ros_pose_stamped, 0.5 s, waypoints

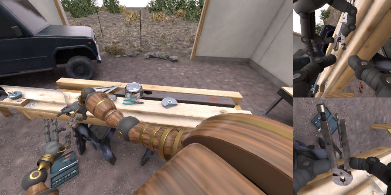R 783 41 983, 30 57 -76, 49 60 64, 24, tips 0 -24 130, 23 78 145, 0 17 130, -23 78 145. L 685 94 992, 83 -53 -14, -27 -18 -94, 16, tips 0 18 145, 23 -103 129, 0 -16 146, -23 -103 129. Camera 119 -51 1559, 61 -46 -65, -60 -80 0
right_pose: {position: {x: 0.7829, y: 0.0405, z: 0.9832}, orientation: {x: 0.294, y: 0.892, z: 0.340, w: 0.054}}
right_gripper: {position: 0.0237}
right_thumb: {thumb_x: 0.0000, thumb_y: -0.0242, thumb_z: 0.1297}
right_index: {index_x: 0.0230, index_y: 0.0779, index_z: 0.1454}
right_middle: {middle_x: 0.0000, middle_y: 0.0172, middle_z: 0.1305}
right_ring: {ring_x: -0.0230, ring_y: 0.0779, ring_z: 0.1454}
left_pose: {position: {x: 0.6846, y: 0.0945, z: 0.9920}, orientation: {x: -0.459, y: 0.599, z: -0.617, w: 0.224}}
left_gripper: {position: 0.0164}
left_thumb: {thumb_x: 0.0000, thumb_y: 0.0179, thumb_z: 0.1447}
left_index: {index_x: 0.0230, index_y: -0.1026, index_z: 0.1288}
left_middle: {middle_x: 0.0000, middle_y: -0.0162, middle_z: 0.1464}
left_ring: {ring_x: -0.0230, ring_y: -0.1026, ring_z: 0.1288}

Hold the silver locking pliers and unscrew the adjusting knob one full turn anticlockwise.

right_pose: {position: {x: 0.7841, y: 0.0408, z: 0.9839}, orientation: {x: 0.293, y: 0.892, z: 0.340, w: 0.054}}
right_gripper: {position: 0.0092}
right_thumb: {thumb_x: 0.0000, thumb_y: -0.0093, thumb_z: 0.1208}
right_index: {index_x: 0.0230, index_y: 0.0777, index_z: 0.1454}
right_middle: {middle_x: 0.0000, middle_y: -0.0021, middle_z: 0.1192}
right_ring: {ring_x: -0.0230, ring_y: 0.0777, ring_z: 0.1454}
left_pose: {position: {x: 0.6891, y: 0.0855, z: 0.9924}, orientation: {x: -0.449, y: 0.613, z: -0.601, w: 0.249}}
left_thumb: {thumb_x: 0.0000, thumb_y: 0.0181, thumb_z: 0.1452}
left_index: {index_x: 0.0230, index_y: -0.1029, index_z: 0.1285}
left_middle: {middle_x: 0.0000, middle_y: -0.0160, middle_z: 0.1469}
left_ring: {ring_x: -0.0230, ring_y: -0.1029, ring_z: 0.1285}
